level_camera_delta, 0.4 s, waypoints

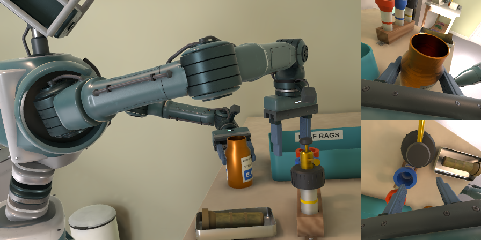R 218 288 912, -3 100 2, -91 -2 -40, 63. L 124 380 1155, 7 35 -93, -100 -1 -8, 72. Base. Camera 1280, -2 21 98, 99 11 0

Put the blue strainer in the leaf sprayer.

R532501503498519497500 L500500500500500500490 B500500500
